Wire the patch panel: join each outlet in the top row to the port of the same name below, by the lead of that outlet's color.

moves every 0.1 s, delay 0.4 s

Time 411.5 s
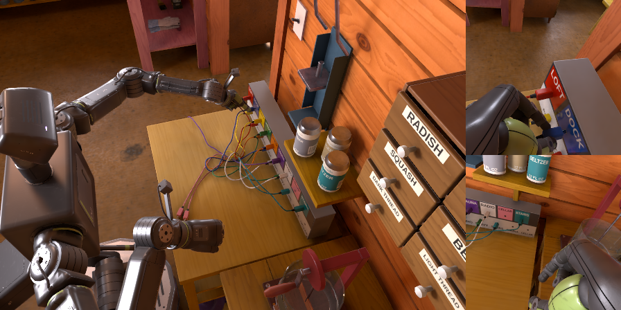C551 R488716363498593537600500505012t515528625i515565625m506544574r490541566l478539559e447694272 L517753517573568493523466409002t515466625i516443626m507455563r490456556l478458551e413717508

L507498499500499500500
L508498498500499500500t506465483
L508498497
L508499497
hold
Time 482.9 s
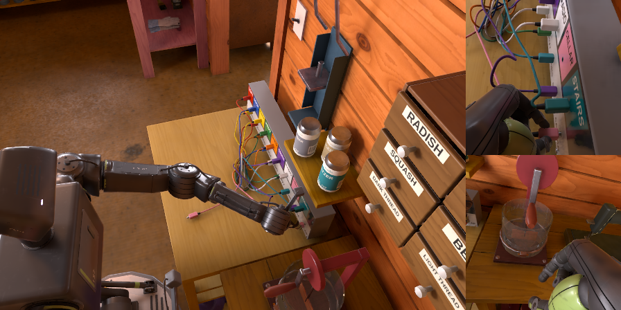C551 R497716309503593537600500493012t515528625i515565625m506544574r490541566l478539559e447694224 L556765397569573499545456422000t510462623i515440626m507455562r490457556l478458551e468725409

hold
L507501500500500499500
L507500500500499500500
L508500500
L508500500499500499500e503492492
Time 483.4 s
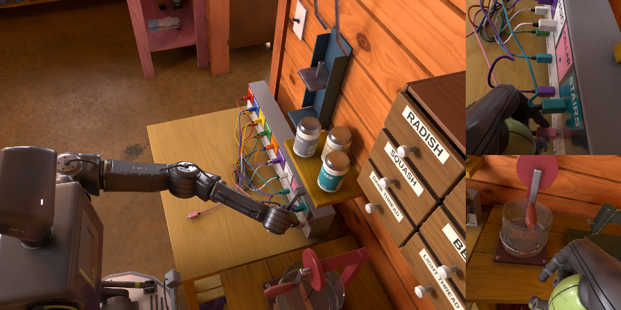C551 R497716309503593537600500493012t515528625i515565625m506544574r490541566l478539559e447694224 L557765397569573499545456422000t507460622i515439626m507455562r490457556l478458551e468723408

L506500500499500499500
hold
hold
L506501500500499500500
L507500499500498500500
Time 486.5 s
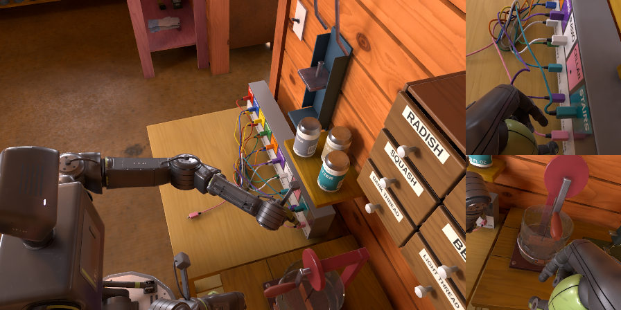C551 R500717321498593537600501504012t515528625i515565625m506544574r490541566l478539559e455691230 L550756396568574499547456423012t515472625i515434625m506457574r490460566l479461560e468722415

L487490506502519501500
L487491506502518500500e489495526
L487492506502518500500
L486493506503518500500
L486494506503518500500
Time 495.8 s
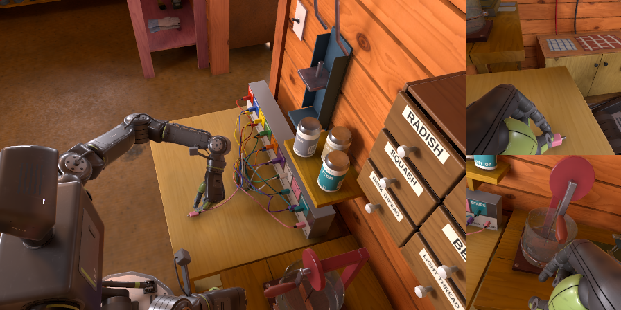C551 R501717323498593537600500505012t515528625i515565625m506544574r490541566l478539559e457690231 L474768413446581476459500591000t516458622i517447623m507455563r490459557l478459552e422734469

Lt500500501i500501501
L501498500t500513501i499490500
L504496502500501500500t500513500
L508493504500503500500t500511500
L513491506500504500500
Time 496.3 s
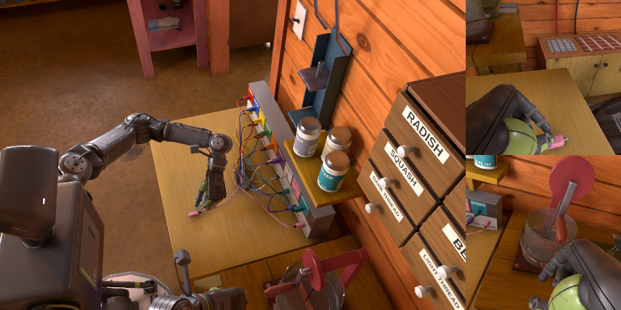C551 R501717323498593537600500505012t515528625i515565625m506544574r490541566l478539559e457690231 L475767413446580476459500591000t515459624i516444626m507457573r490460565l479461559e423734469

L514490507501504500500
L511491506501504499500
L507493504
L503496501500501500500
hold
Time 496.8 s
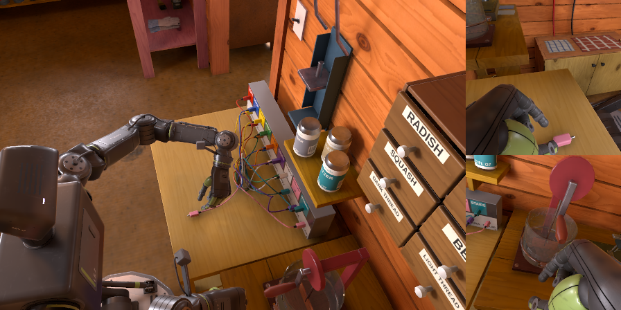C551 R501717323498593537600500505012t515528625i515565625m506544574r490541566l478539559e457690231 L480764416445580478463500593012t515472624i515435626m507456574r490460566l479461559e427733467

hold
L494504498
L490509496500501500500
L486512495
L485514494499501499500e488503506
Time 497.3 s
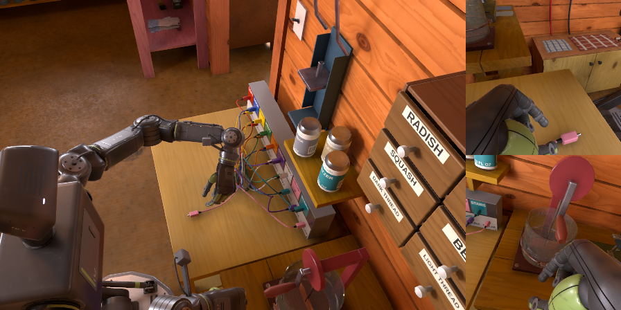C551 R501717323498593537600500505012t515528625i515565625m506544574r490541566l478539559e457690231 L482762417444581480466500594012t515472624i515435626m507456574r490460566l479461559e431732464

L485517494
L487518495
L490515496
L493511498
L496507499
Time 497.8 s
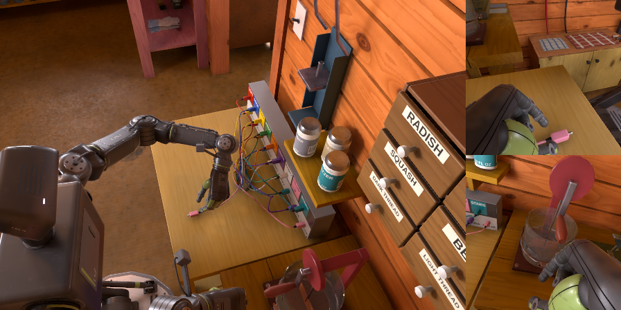C551 R501717323498593537600500505012t515528625i515565625m506544574r490541566l478539559e457690231 L477768415444581481468500595012t515472624i515435626m507456574r490460566l479461559e427734466

L498504499
L499502499
L499500500
hold
hold
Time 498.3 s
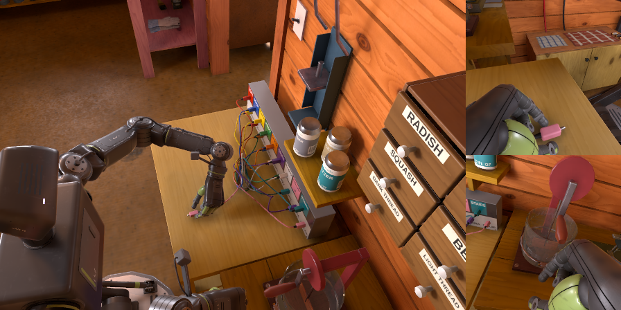C551 R501717323498593537600500505012t515528625i515565625m506544574r490541566l478539559e457690231 L473775413444581481468500595012t515472624i515435626m507456574r490460566l479461559e423736467

Lt500494500i501506500
hold
Li501507500
Lt500495500i501507500
Lt500497499i500505498
Lt501491497i501509496m500500498r500500498l500499498
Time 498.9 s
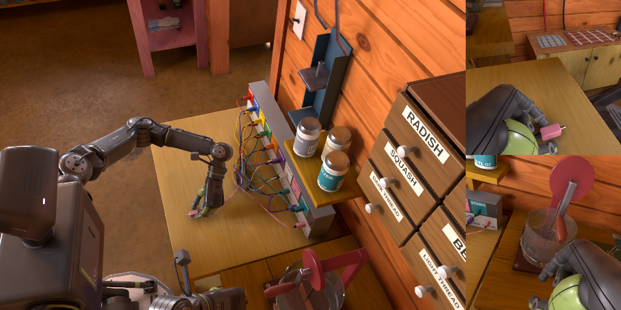C551 R501717323498593537600500505012t515528625i515565625m506544574r490541566l478539559e457690231 L473776413444581481468500595008t515469624i516437626m507456574r490460566l479461559e423737467

Lt501486495i502513494m500500497r500500497l501500497
Lt501485495i502513495m500500497r500500497l501500497
Li502514495m500500497r500500497l501500497
Lm500500497r500500497
Lm500500497r500500497l500500498
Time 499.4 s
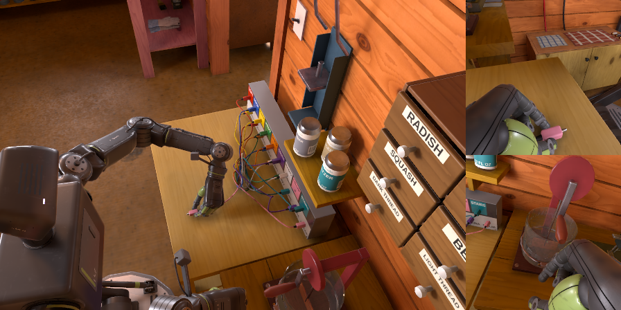C551 R501717323498593537600500505012t515528625i515565625m506544574r490541566l478539559e457690231 L473776413444581481468500595003t515467624i516441625m507456573r490459565l479461558e423737467

Lm500500497r500500497l500500498
hold
Lm500500497r500499497l500499498
L499497500
L500494500m500500497
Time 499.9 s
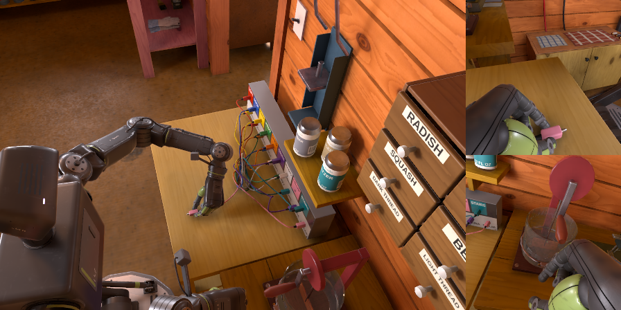C551 R501717323498593537600500505012t515528625i515565625m506544574r490541566l478539559e457690231 L473776413444581481468500595003t515466624i516441625m507456568r490460560l479461554e423737467

L501490500
L501486500m500499498r499499499l500499499
L503484501
L505485502
L505489501r500499499l500499500
hold
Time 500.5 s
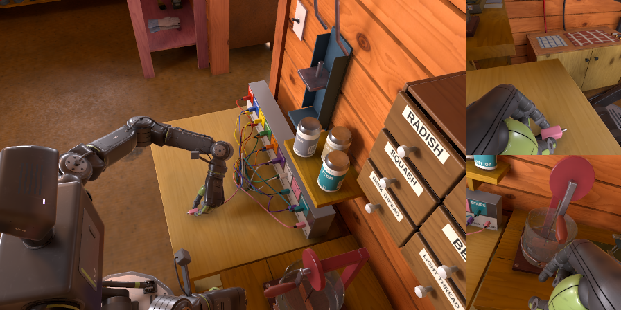C551 R501717323498593537600500505012t515528625i515565625m506544574r490541566l478539559e457690231 L473774413444581481468500595003t515466624i516441625m507456564r490459557l479460552e424736467

L499498500
hold
hold
L501498499501498500500t503479492i504521491m500500501
L504497498501494500500t503472488i505527487
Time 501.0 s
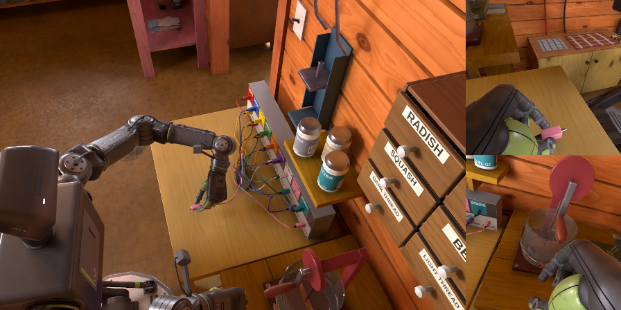C551 R501717323498593537600500505012t515528625i515565625m506544574r490541566l478539559e457690231 L475768414444581481468500595003t515466624i516441625m507455563r490458556l478458551e426734467

L506496497501491500500t504472488i505528487
L508495496501488501500i504528486m500500499
L510493495502484501500
L511493494502482501500
L511493494501481501500
L512493495502481501500
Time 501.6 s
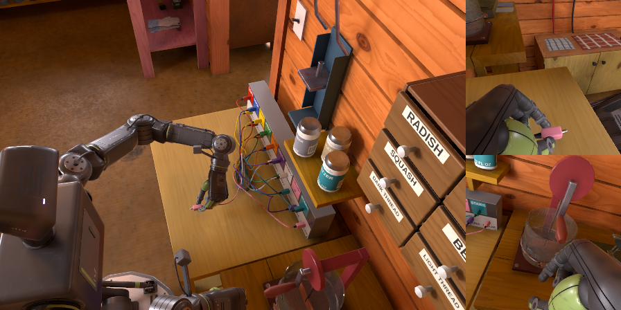C551 R501717323498593537600500505012t515528625i515565625m506544574r490541566l478539559e457690231 L477767413446581477460499592002t514465624i517442625m507455563r490457556l478458551e425734468

L512492495502481501500e493492506
L512492495501481501500e493491506
L511492495501481502500
L511492496501481502500
L512493496501482502500
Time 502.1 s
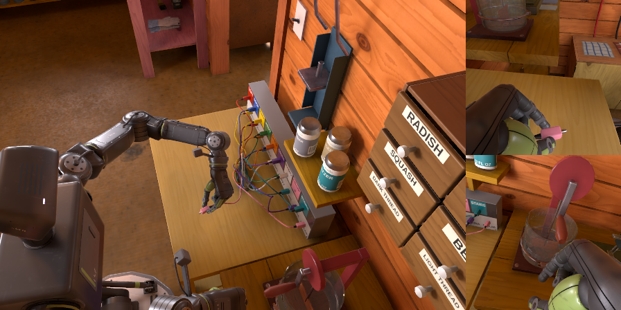C551 R501717323498593537600500505012t515528625i515565625m506544574r490541566l478539559e457690231 L484764410454581463433495574002t514465624i516442625m507455562r490457556l478458551e421732470

L512493496501482502500
L512492497501481502500
L512492497501481501500
L512492497501481502500
L512492498501481502500
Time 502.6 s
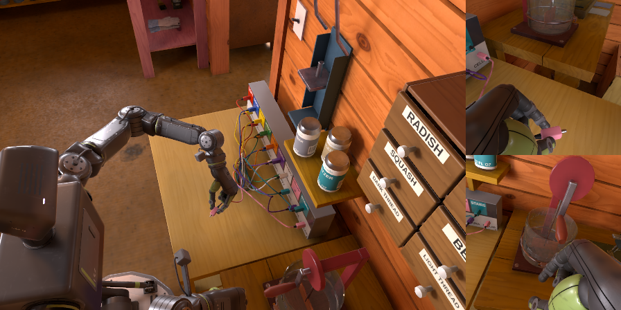C551 R501717323498593537600500505012t515528625i515565625m506544574r490541566l478539559e457690231 L491760407466580450412491546002t514465624i516442625m507455562r490457556l478458551e418729472

L512492498500481502500
L511493498500481502500
L512492499500481502500
L512492500500481502500
L512492500500481503500
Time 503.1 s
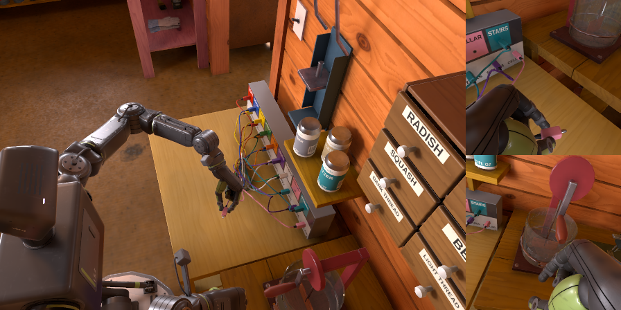C551 R501717323498593537600500505012t515528625i515565625m506544574r490541566l478539559e457690231 L499756405483580443402487512002t514465624i516442625m507455562r490457556l478458551e418726473

L513492501500481503500t506472488
L513492502499481502500
L512493502499481502500
L512493502499481502500e513498494
L512493502499481502500e515496493
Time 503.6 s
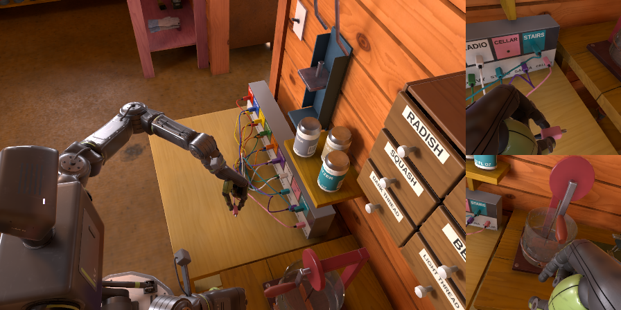C551 R501717323498593537600500505012t515528625i515565625m506544574r490541566l478539559e457690231 L507752405501580439404483476002t514465624i516442625m507455562r490457556l478458551e421725472

L512494502499481501500
L512495503499481501500
L513494503499481502500
L513494504499481502500
L512496504499481501500
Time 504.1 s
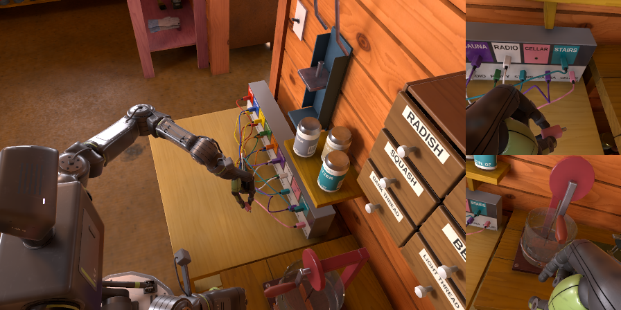C551 R501717323498593537600500505012t515528625i515565625m506544574r490541566l478539559e457690231 L515749406519579441420478445002t516465624i516442625m507455562r490457556l478458551e428724469

L512496504498481501500
L512496505498482501500
L512497505499482501500
L512498506499481501500e517495486
L513498506498481500500
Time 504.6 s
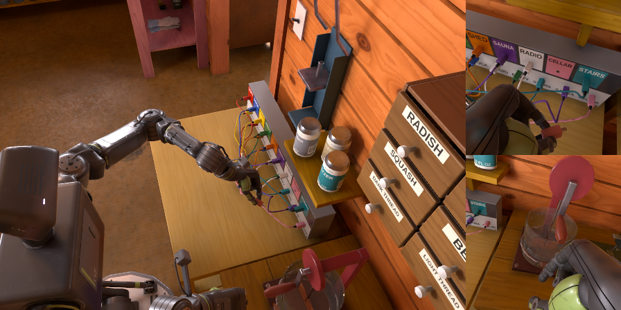C551 R501717323498593537600500505012t515528625i515565625m506544574r490541566l478539559e457690231 L523747408537578450445475420002t516465624i516442625m507455562r490457556l478458551e437724463

L513499507498481500500
L513499507498481500500
L513499507499481500500
L513500507499481500500
L512501507498481500500t503472488
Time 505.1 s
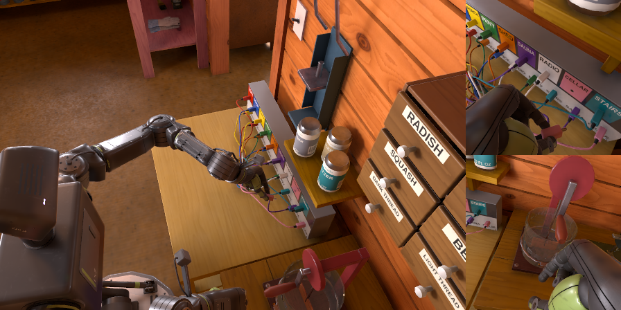C551 R501717323498593537600500505012t515528625i515565625m506544574r490541566l478539559e457691231 L531746412551577463476471407002t516465624i516442625m507455562r490457556l478458551e446723456

L512501507498482500500
L511503506499484499500
L510505505499487499500
L506509504499492500500
L503512502499496500500e502501496
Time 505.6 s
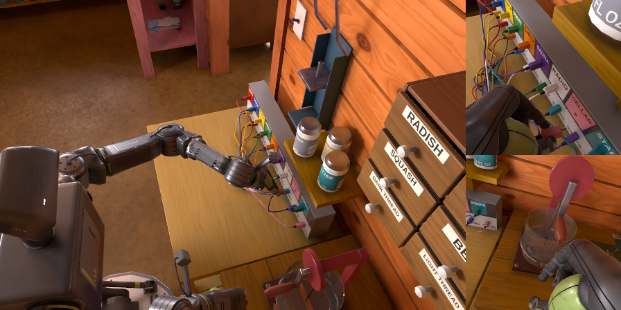C551 R501717323498593537600500505012t515528625i515565625m506544574r490541566l478539559e457691231 L539746417562576481511468406002t516465624i516442625m507455562r490457556l478458551e454723446

L501513501e500502499
L500509501e499503500
L499505501e500504499
hold
hold
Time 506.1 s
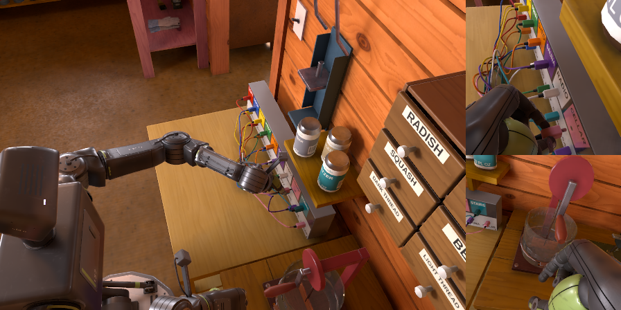C551 R501717323498593538600500505012t515528625i515565625m506544574r490541566l478539559e457690231 L544751419564576492529466411002t515465624i516442625m507455562r490457556l478458551e458723439

L499498500
hold
hold
L501499500
L503499501500499499500
L504499502
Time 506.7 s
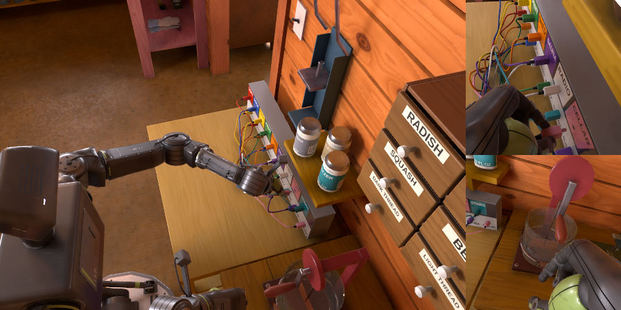C551 R501717323498593538600500505012t515528625i515565625m506544574r490541566l478539559e457690231 L544753419565576492530465411002t515465624i516442625m507455562r490457556l478458551e458725439

L504499502
L503499501
L503499501
L503499502
L502499502
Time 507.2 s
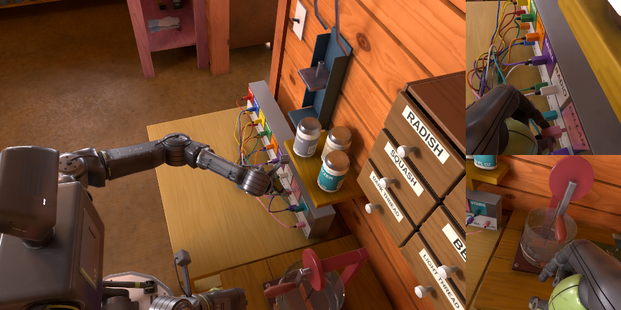C551 R501717323498593538600500505012t515528625i515565625m506544574r490541566l478539559e457690231 L546754420565576493530465411002t515465624i516442625m507455562r490457556l478458551e459724438

L502499502
L503499502
hold
hold
hold
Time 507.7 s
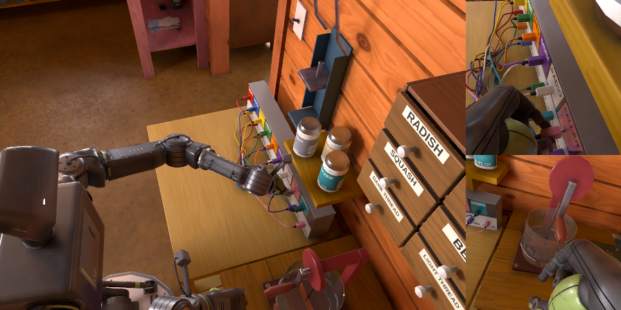C551 R501717323498593538600500505012t515528625i515565625m506544574r490541566l478539559e457690231 L547754420565576493530465411002t514465624i516442625m507455562r490457556l478458551e459724437

hold
L501499501
Lt508473488
L502499501
hold
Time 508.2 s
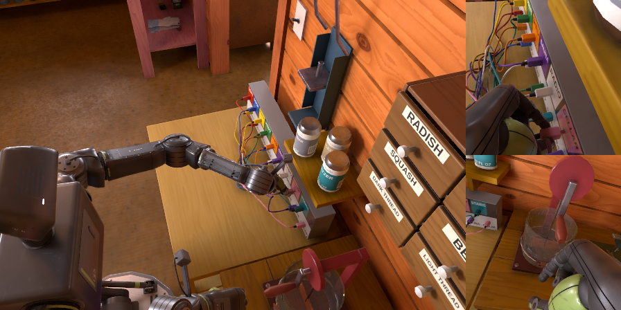C551 R501717323498593538600500505012t515528625i515565625m506544574r490541566l478539559e457690231 L548754421565576493530465411002t513465624i516441625m507455562r490457556l478458551e460724437

hold
hold
L504499500500498500500t507470486i506530485
L506499499500497501500i506531484
L507499499500497500500t508469485
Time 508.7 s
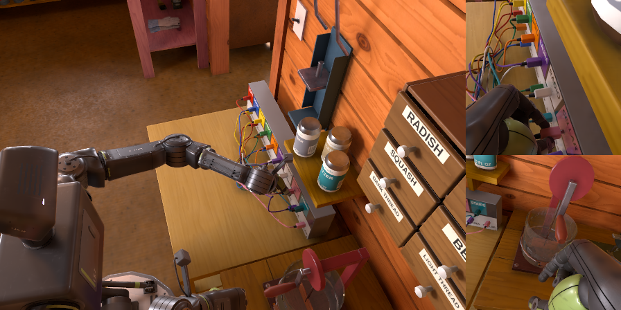C551 R501717323498593538600500505012t515528625i515565625m506544574r490541566l478539559e457690231 L548754421565576493530465411002t514465624i516441625m507455562r490457556l478458551e460724437

L508499499
L509499499
L507499499500500500500
L506499500t509471486
L506499500
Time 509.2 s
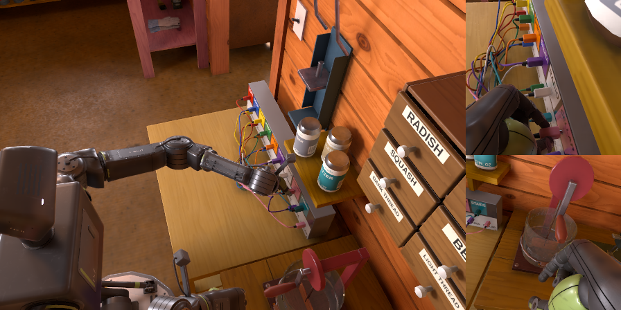C551 R500717323498593538600500505012t515528625i515565625m506544574r490541566l478539559e457690231 L549753421564576495534466413001t513464623i516441625m507455562r490457556l478458551e461723434

hold
hold
L502499500t505485495i503517494
L499499500t501500500i500501500
Lt500502500i500498500
L500499500t500504500i500497500
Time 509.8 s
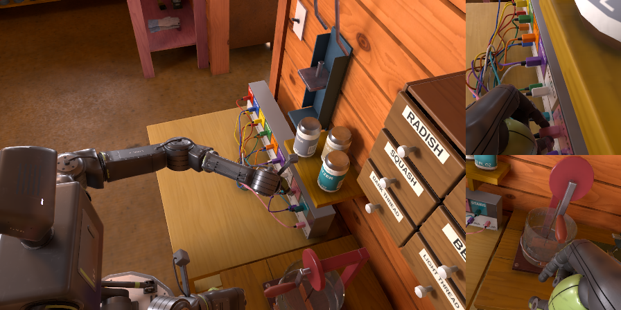C551 R500717323499593538600499505012t515528625i515565625m506544574r490541566l478539559e457690231 L550753421563577496535466413001t513463623i516440625m507455562r490457556l478458551e462722432

L498497500t500506500i499495499m500500502r500501502l500501501
L496496500t501506500m500503504r500503503l500500503
Lt501504501m499501505r500502506l500501504
Lt501502501i500499500m500502505r500501504l501503504
Li500501500m500500507r500500503l501502505
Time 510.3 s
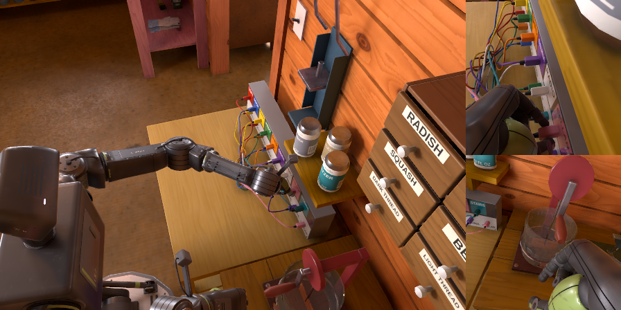C551 R501717323498593538600500505012t515528625i515565625m506544574r490541566l478539559e457690231 L550753420564577495534466413007t513467623i516436626m507455562r490457556l478458551e462723433

Lr500500502
Lm499499504r500500502
L496496500r500500502l500500502
L492492500r500500502
L488487501r500500502
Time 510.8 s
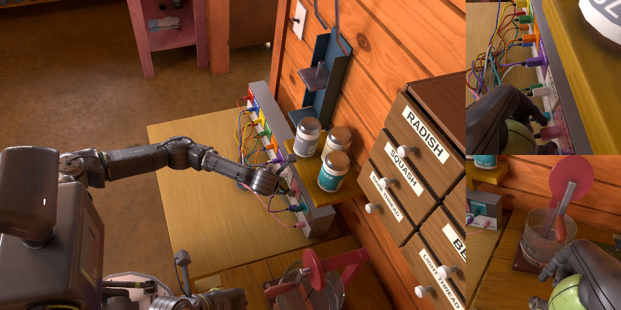C551 R501717323498593538600500505012t515528625i515565625m506544574r490541566l478539559e457690231 L549753420564577495534466413012t514472624i515433625m507457571r490460562l478461557e462723434

L485483501
L482480500501503500500e494493514
L481480499502506501500e493490516
L484485500504510502500e492494515
L488490500505514502500
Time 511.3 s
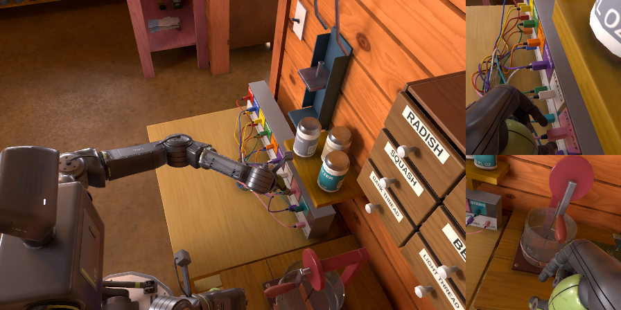C551 R501717323498593538600500505012t515528625i515565625m506544574r490541566l478539559e457690231 L546749420564576495534466412012t514472624i515434625m506457574r490460566l478461560e461722436

L492493500506516502500
L493495499506517502500
L491495499506516501500
L488495498506516500500
L483496495506516500500
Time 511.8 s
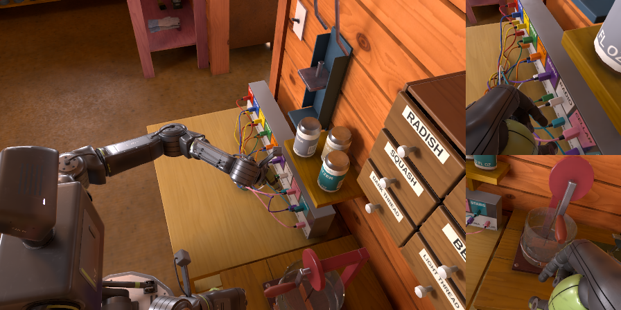C551 R501717323498593538600500505012t515528625i515565625m506544574r490541566l478539559e457690231 L538741420561578489519473406012t514472624i515434625m506457574r490460566l478461560e457719444

L478496493506517500500
L470496490507517500500e483497519
L463496487507516499500e482496519
L458495485506515499500e482498518
L455496485505514499500e483499515
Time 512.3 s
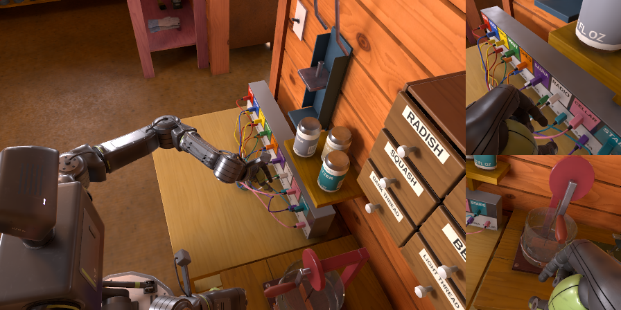C551 R501717323498593538600500505012t515528625i515565625m506544574r490541566l478539559e457690231 L531739417555581481489484402012t514472624i515434625m506457574r490460566l478461560e451719452

R499498500 L458496486504512499500e486499511
L465497488503509499500e489499509
L474498491502506499500
L481499493501504500500
L490499496
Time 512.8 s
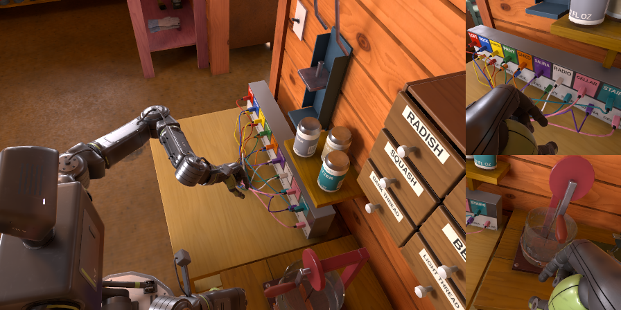C551 R501717323498593538600500505012t515528625i515565625m506544574r490541566l478539559e457691231 L510738410551583476461497408012t514472624i515434625m506457574r490460566l478461560e441718461

L497499499500501500500
L499499500
hold
hold
hold
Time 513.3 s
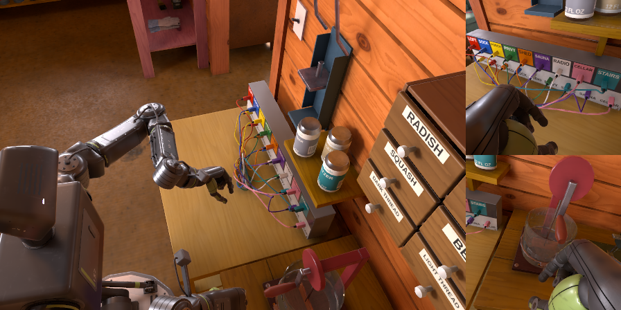C551 R501717323498593537600500505012t515528625i515565625m506544574r490541566l478539559e457690231 L500737406550583474453500412012t514472624i515434625m506457574r490460566l478461560e438718464

hold
hold
hold
hold
hold
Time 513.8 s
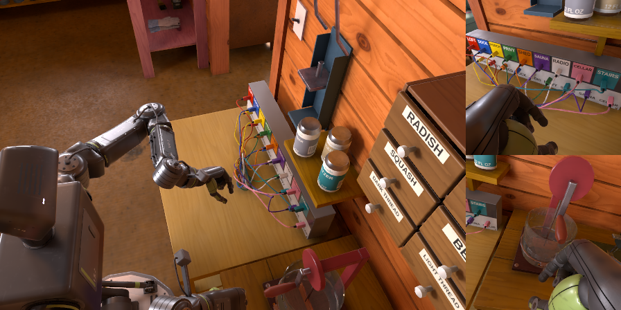C551 R501717323498593537600500505012t515528625i515565625m506544574r490541566l478539559e457690231 L499737406549583473453500412012t514472624i515434625m506457574r490460566l478461560e438718464

hold
hold
hold
hold
hold
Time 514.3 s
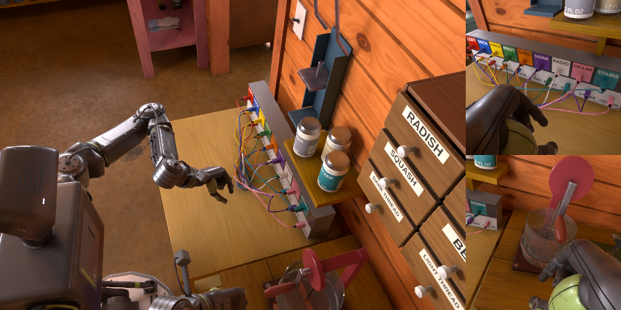C551 R501717323498593537600500505012t515528625i515565625m506544574r490541566l478539559e457690231 L499737406549583473453500412012t514472624i515434625m506457574r490460566l478461560e438718464

done
